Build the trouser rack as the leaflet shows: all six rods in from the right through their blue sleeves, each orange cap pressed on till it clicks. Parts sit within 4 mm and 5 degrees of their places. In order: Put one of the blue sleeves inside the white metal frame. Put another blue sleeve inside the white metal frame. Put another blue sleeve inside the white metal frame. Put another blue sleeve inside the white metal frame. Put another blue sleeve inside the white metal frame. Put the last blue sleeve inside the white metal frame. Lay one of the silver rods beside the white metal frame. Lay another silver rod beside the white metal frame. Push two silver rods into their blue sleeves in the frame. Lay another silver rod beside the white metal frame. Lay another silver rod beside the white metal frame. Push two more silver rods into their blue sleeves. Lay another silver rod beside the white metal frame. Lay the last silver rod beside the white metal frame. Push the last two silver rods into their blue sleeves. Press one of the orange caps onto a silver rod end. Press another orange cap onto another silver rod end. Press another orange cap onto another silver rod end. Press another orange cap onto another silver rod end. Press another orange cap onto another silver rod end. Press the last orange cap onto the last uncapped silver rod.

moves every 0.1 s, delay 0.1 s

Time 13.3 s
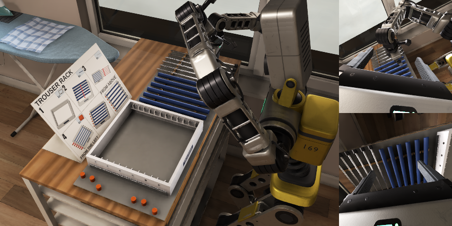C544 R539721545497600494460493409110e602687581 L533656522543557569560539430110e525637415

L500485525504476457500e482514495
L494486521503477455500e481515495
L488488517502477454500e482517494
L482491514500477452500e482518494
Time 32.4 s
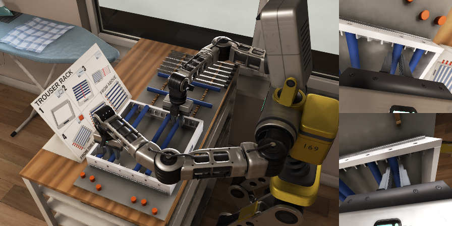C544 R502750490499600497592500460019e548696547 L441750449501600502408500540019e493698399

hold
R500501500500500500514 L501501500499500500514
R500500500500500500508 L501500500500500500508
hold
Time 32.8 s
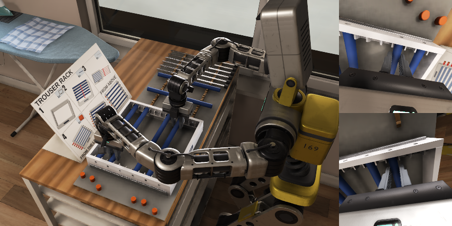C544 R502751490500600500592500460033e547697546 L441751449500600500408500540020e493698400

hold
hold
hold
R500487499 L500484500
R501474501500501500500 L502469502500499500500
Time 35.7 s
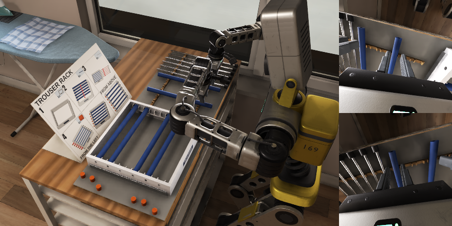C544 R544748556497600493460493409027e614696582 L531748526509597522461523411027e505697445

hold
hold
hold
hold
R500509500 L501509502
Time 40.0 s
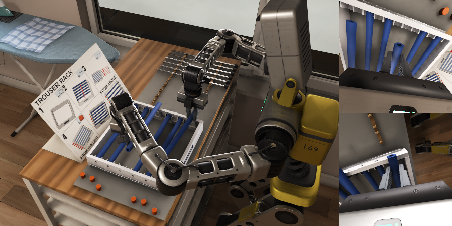C544 R515740489501600499589499454019e552691552 L458736449504600508407501535019e496696387

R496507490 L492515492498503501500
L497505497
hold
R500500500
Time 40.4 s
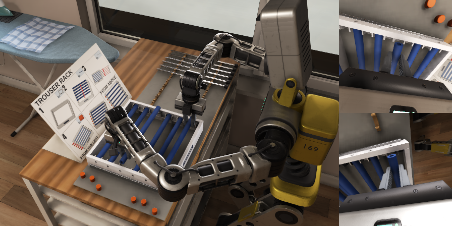C544 R513743484498600495592499460019e550694549 L454743445503600507408500540018e496698385

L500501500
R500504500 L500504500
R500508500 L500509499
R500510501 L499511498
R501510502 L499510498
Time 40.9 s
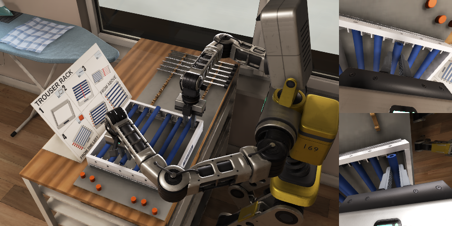C544 R513745484498600495592499460019e550694549 L454745445503600507408500540018e496699385

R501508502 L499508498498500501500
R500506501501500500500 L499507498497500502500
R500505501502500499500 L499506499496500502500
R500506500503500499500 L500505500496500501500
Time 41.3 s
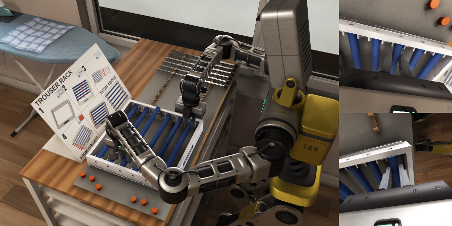C544 R513749485498600495592500460019e550696550 L453749444502600505408500540018e496700384

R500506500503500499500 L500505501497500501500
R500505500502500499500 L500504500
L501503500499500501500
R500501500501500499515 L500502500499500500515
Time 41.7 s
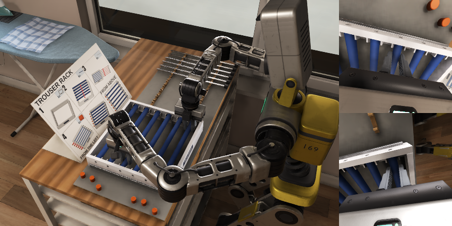C544 R513751485500600499592500460019e549697548 L453751444500600501408500540018e496701386

R500500500502500499508 L500502500499500500509
R500500500501500500500
hold
hold
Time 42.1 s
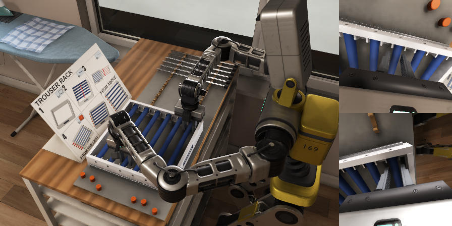C544 R513751485500600500592500460027e549697548 L453751444500600500408500540027e496701386

hold
R500485500 L500485500
R500471503500501500500e501481500 L500470499500498500509
R502470516500508500500 L501470498500492500500
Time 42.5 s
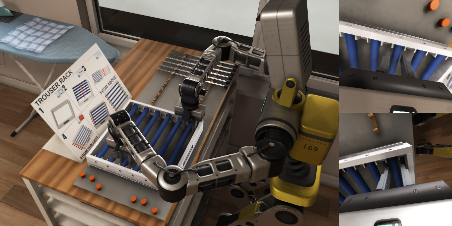C544 R513749485500600500592500460027e549696548 L453749444500600500408500540027e496700386

R503478531500515500500 L501479496500485500500
R503491542500520499500 L501488495500480500500
R503502548500523499495 L501495495500477500500
R504508550500525500500 L502500494500476499500e502499494
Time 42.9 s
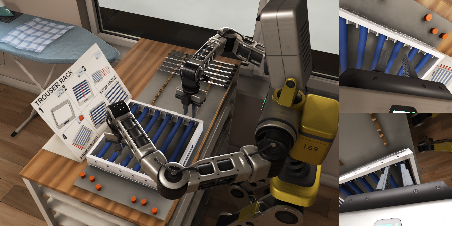C544 R514739497500600500582500443027e555690556 L454739442500600500402500521036e496696385

R504508551501525500500 L502503494500475500500e502499493
R504508550501524499500 L502503494500475500500e501500495
R504507550500524500500 L501503494500476500500e502501494
R503507550500525500500 L501503494500476500500
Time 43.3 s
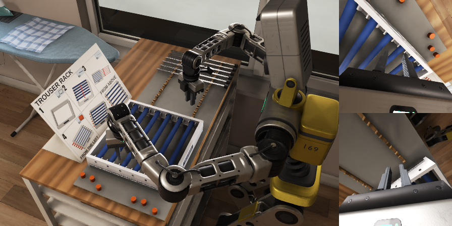C544 R516743519500600500555500417022e568693568 L454739440500600500401500483036e497696382

R504508550501525500500 L502503494500476500500
R504508551501524500500 L501504494500475499500
R504507551500524500500e525500511 L501503494500475500500
R503507551500525500500 L502502494500476500500
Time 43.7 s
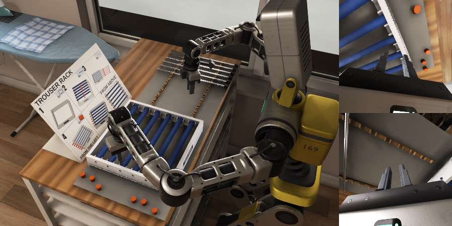C544 R517746541500600500520500402022e581695575 L455741437500600500414500448036e498697380

R503507550500524500500 L502503494500476500500
R504508550501524499500 L501503494500476500500
R504507549501524500500 L501503494500477500500
R504506542500521500500 L501503495500480500500
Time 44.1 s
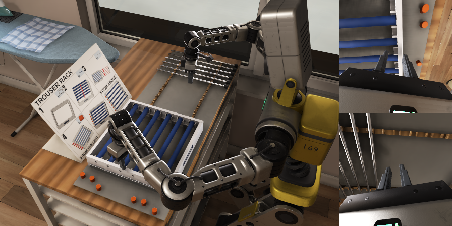C544 R519749563500600500483500401022e589696579 L456742434500600500439500421036e499698377

R503505533500516500500 L501502496500484500500e501497496
R501503518501508500500 L500501498500491500500
R500501505501502500500 L500500499500497500500
hold
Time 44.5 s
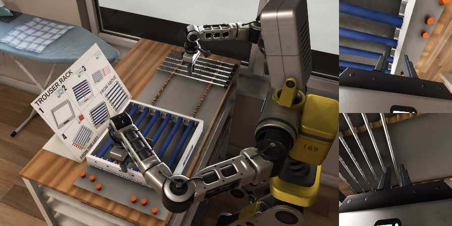C544 R520751577500600499460500408022e592697580 L456743433500600500460500409036e499698376

hold
R500508500 L500511500
R500517500 L500523500
R500521500 L500527500
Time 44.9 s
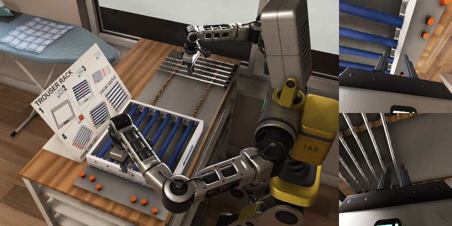C544 R520754577500600500460500408022e592698579 L456746433500600500460500408036e499700376

R500518500 L500523500
R500510500 L500514500
R500503500
hold
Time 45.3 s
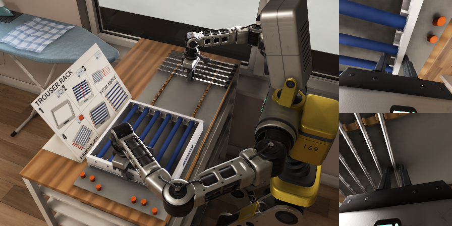C544 R520760578501600500460500408022e591700579 L456754433500600500460500408036e500702375

R500500500500500500478 L500499500500500500464
R500500500
L500500500
hold
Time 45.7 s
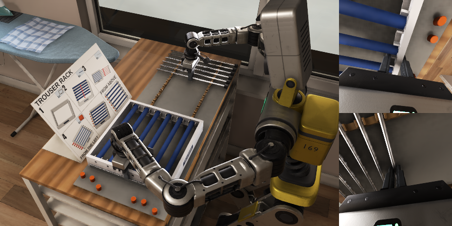C544 R520760577500600500460500408007e591700579 L456754433500600500460500408024e500702375

hold
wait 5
R500487500 L501500504
R501476499500499500500e501489501 L503500507
R503480495500493500500e504490502 L505500511
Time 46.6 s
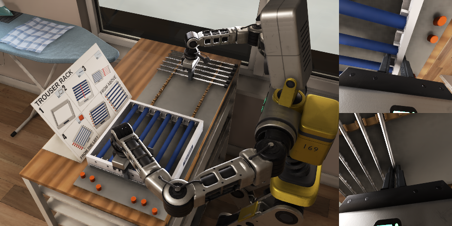C544 R520758577500600500460500408007e591700579 L456754433500600500460500408024e500702375

R507491491500485500500e506495501 L506500513
R510497487500478500500
R512498484499475499500 L503500507
R512498483499474499500
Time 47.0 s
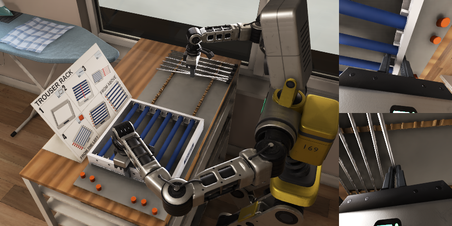C544 R522752573500600501480501402007e594697580 L457754435500600500460500408024e499702377

R512499482500474500500
R512500483500474500500
R512501483499474500500
R512500483499474500500
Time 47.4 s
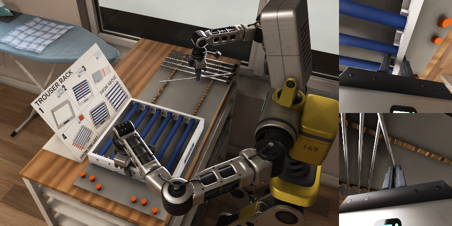C544 R528752565500600500525500403007e599697581 L457754435500600500460500408024e499702377

R512500482500475500500
R512500482500475499500e505496501 Le499500502
R512500483500474499500
R512500483500474500500
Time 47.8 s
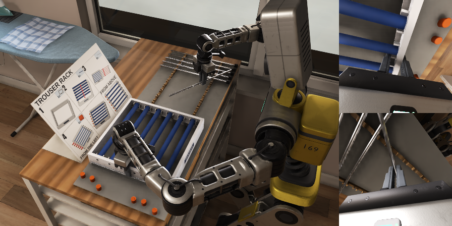C544 R533752558501600500556500417007e601697581 L457754435500600500460500408024e499702377

R512500483500474500500
R512500483499474500500
R511500483499476500500
R504500481500484500500
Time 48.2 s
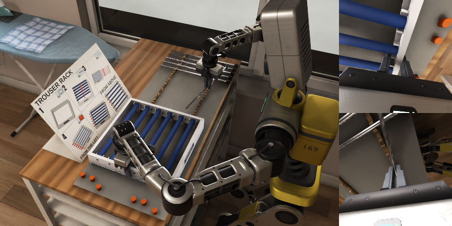C544 R538752550500600501584500446007e603697582 L457754435500600500460500408024e499702377

R497500480500493500500
R496500487500498499500
hold
hold
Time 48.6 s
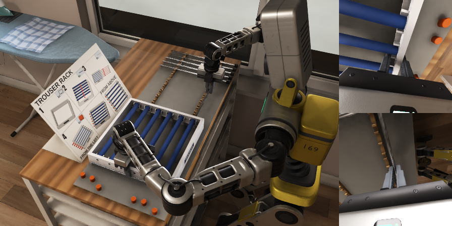C544 R539752543501600501592500460007e599697581 L457754435500600500460500408024e499702377

hold
hold
R499500498
R498500496
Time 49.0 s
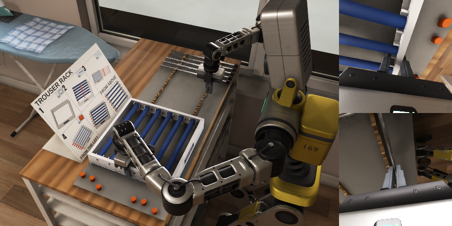C544 R539751543501600501591499460007e599697581 L457754435500600500460500408024e499702377

R498500495500499501500
R498500495
R498500495500500500500
R498500496
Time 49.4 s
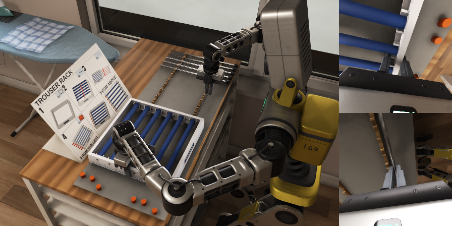C544 R538751540500600501592500460007e598697581 L457754435500600500460500408024e499702377

R498500498
hold
R500500500
hold
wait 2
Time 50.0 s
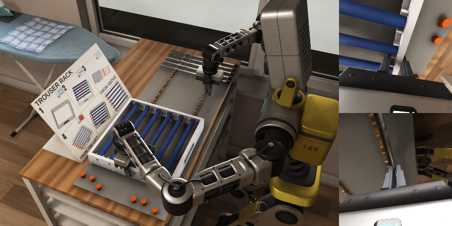C544 R537751539500600501592500460007e596697581 L457754435500600500460500408024e499702377

R497500493
R493500484e483496496 Le499500502
R488500473
R483500464
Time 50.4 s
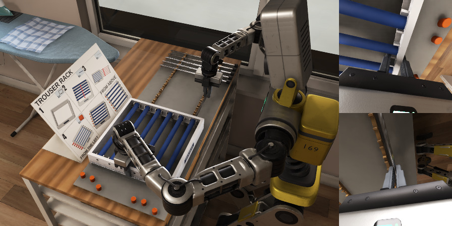C544 R534751533500600501592500460007e589696579 L457754435500600500460500408024e499702377

R481500459
R481500457
R481501456
R481501458e461497474
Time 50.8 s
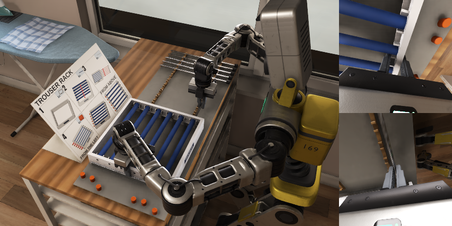C544 R527752516501600501592500460007e575697573 L457754435500600500460500408024e499702377

R484500465
R487500473499500500515
R493500485
hold
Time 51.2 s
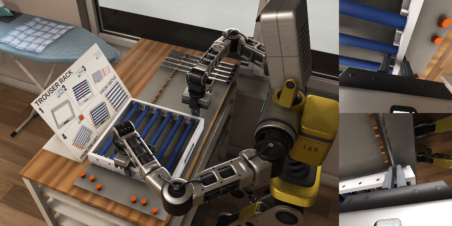C544 R521752501501600500592499460022e560696562 L457754435500600500460500408024e499703377

hold
hold
hold
R503486509
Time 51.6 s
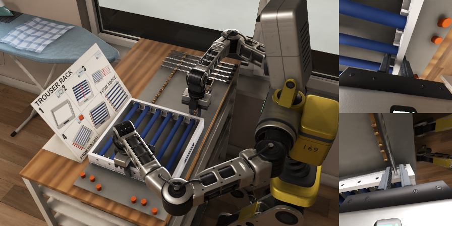C544 R521752501501600500592500460022e560696562 L457754435500600500460500408024e499703377

R506475520500503500500
R506482533500512500500
R504494543500521500500
R501501548500526500500
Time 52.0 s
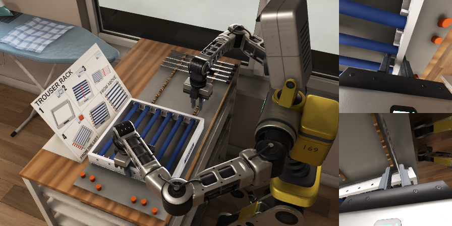C544 R523745512500600500586500449022e566693567 L457754435500600500460500408024e499703377

R501504548501527500500e529500517
R501505547501527500500e527500514
R501505547500527500500e526502512
R501505548500526500500e524504510
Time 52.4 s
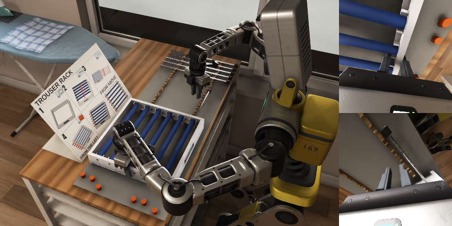C544 R523746533500600500558500419022e579694575 L457754435500600500460500408024e499702377

R500504548500526500500e522501508
R500504547500527500500
R501505547500527500500
R501505548501527500500
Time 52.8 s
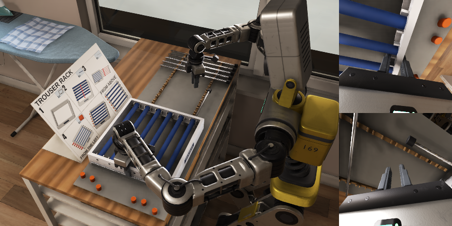C544 R523748554501600500521499402022e589695579 L457754435500600500460500408024e499703377

R501504548501527500500
R501504547500526500500
R501505546500525500500
R501504540501522500500
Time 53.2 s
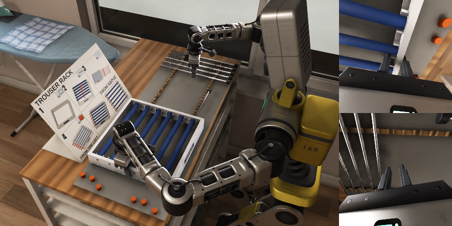C544 R523750575501600499481499402022e595697580 L457754435500600500460500408024e499703377

R501503531501518501500
R500502518501510501500e500498500
Re499497500
R499500500500500500500
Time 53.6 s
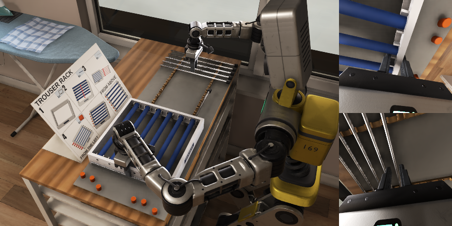C544 R523751586500600500460500408022e595697580 L457754435500600500460500408024e499702377

hold
R500500500
R500501500
R500508500
R500517500
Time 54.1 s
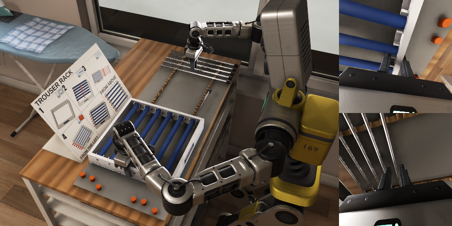C544 R523752586500600500460500408022e595697580 L457754435500600500460500408024e499702377

R501521501
R501518501
R500511500
hold
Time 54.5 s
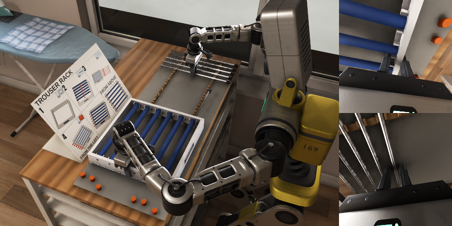C544 R523760586500600500460500408022e595700580 L457754435500600500460500408024e499702377

hold
R501500501500500500478
hold
R500500500
